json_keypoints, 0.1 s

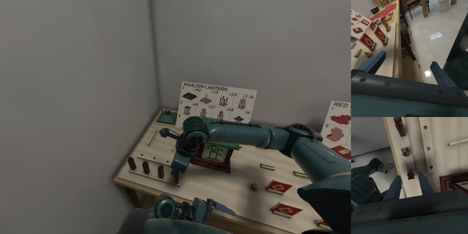R 370 -93 145, 13 22 -97, 85 -52 0, 40. L 163 -195 58, -44 -81 -39, -60 58 -55, 110. Base. Camera 113 -22 590, 76 -20 -62, -26 -97 0
{"right": {"points": [354.1, -119.3, 260.6, 344.2, -77.7, 144.5, 395.7, -108.9, 144.6]}, "left": {"points": [215.1, -97.1, 105.0, 123.7, -156.6, 22.9, 201.7, -232.5, 94.0]}, "base": [0.0, 0.0, 0.000]}

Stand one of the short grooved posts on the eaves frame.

{"right": {"points": [355.0, -119.7, 241.3, 347.1, -78.1, 125.6, 395.2, -107.3, 125.5]}}
